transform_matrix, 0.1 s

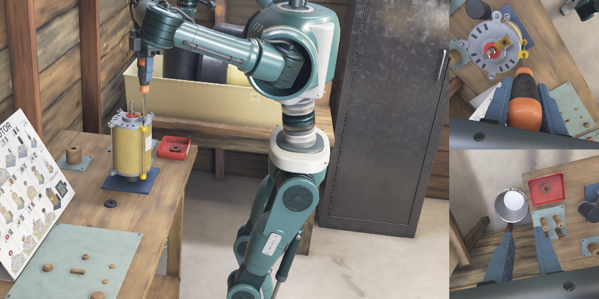R 373 -311 384, 0 -1 -100, 0 100 -1, 25. L 431 48 373, 1 1 -100, -67 74 0, 29. Base. Camera 61 1607 921, 7 -90 -43, -99 -11 7
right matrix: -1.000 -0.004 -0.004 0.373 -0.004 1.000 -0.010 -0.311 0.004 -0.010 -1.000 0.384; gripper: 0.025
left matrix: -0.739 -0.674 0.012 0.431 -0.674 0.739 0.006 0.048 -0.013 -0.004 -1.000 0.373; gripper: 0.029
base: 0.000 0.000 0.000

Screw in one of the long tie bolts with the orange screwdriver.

right matrix: -1.000 -0.004 -0.005 0.374 -0.004 1.000 -0.010 -0.311 0.005 -0.010 -1.000 0.384
left matrix: -0.788 -0.616 0.008 0.431 -0.616 0.788 0.004 0.048 -0.008 -0.002 -1.000 0.366; gripper: 0.001
